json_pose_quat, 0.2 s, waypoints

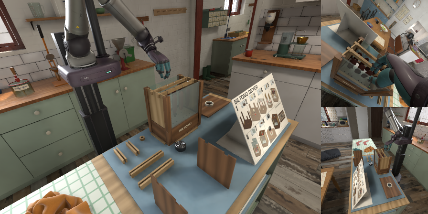R 369 295 321, 7 0 -100, 100 5 7, 14, tips 15 32 124, 24 61 126, 6 61 126, -10 40 65, -22 39 59. Base. Camera 969 -214 597, -68 53 -51, 65 76 -8
{"arm": {"position": [0.369, 0.295, 0.321], "rotation": [0.027, 0.687, 0.725, 0.025], "gripper": 0.014, "thumb": [0.015, 0.032, 0.124], "index": [0.024, 0.061, 0.126], "middle": [0.006, 0.061, 0.126], "ring": [-0.010, 0.040, 0.065], "little": [-0.022, 0.039, 0.059]}, "base": [0.000, 0.000, 0.000]}

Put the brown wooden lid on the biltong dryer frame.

{"arm": {"position": [0.368, 0.295, 0.324], "rotation": [0.027, 0.687, 0.726, 0.025], "index": [0.023, 0.062, 0.126], "ring": [-0.010, 0.040, 0.066], "little": [-0.021, 0.039, 0.058]}}
